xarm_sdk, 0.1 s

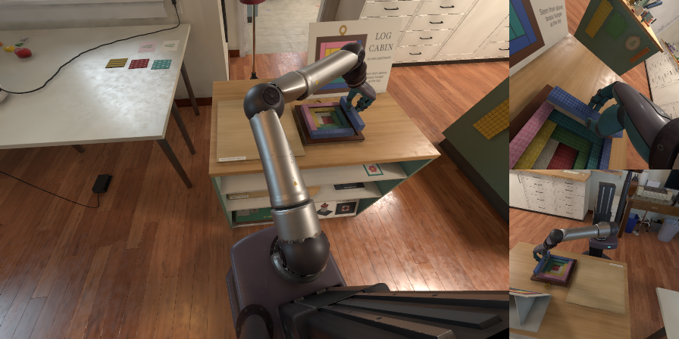R 494 -425 77, -1 1 -100, -19 -98 -1, 19, tips 15 29 124, 23 63 125, 6 64 125, -10 42 56, -22 41 51. Base. Camera 10 133 559, 53 -15 -83, -28 -96 0
arm.set_servo_cartesian([494.5, -425.5, 77.3, -179.6, 0.7, -10.7])
arm.set_gripper_position(170)
arm.move_thumb(15.1, 29.3, 123.8)
arm.move_index(23.4, 63.2, 125.4)
arm.move_middle(5.7, 63.6, 124.6)
arm.move_ring(-10.3, 41.9, 56.0)
arm.move_little(-21.8, 41.5, 51.0)
base.move(0.0, 0.0, 0.0)

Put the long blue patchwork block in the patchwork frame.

arm.set_servo_cartesian([495.3, -423.7, 64.6, -179.9, 2.8, -10.2])
arm.set_gripper_position(37)
arm.move_thumb(16.1, 40.8, 121.0)
arm.move_index(22.5, 56.2, 123.4)
arm.move_middle(5.5, 58.9, 122.8)
arm.move_ring(-10.5, 42.1, 55.8)
arm.move_little(-21.3, 41.5, 50.8)
